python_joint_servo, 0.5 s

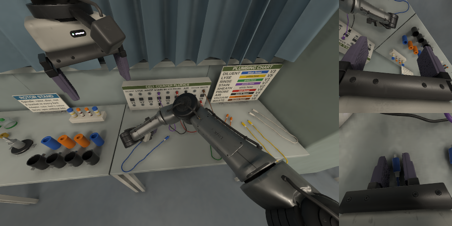R joints 88 15 -124 79 62 -107 -33, 590 -232 22, 16 -85 -50, -98 -18 0, 27. L joints 137 -1 -106 64 139 -98 62, 471 -76 477, 0 0 -100, 0 100 0, 94. Torso joints 257. Base. Camera 220 -51 605, 51 -44 -74, -65 -76 0
right.servo_j([1.544, 0.269, -2.164, 1.371, 1.075, -1.861, -0.573])
right.gripper.move(0.027)
left.servo_j([2.389, -0.025, -1.851, 1.111, 2.424, -1.710, 1.078])
left.gripper.move(0.094)
torso.move(0.257)
base.move(0.000, 0.000, 0.000)

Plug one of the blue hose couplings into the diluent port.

right.servo_j([1.542, 0.269, -2.164, 1.373, 1.073, -1.861, -0.570])
right.gripper.move(0.001)
left.servo_j([2.390, -0.025, -1.851, 1.112, 2.424, -1.710, 1.079])
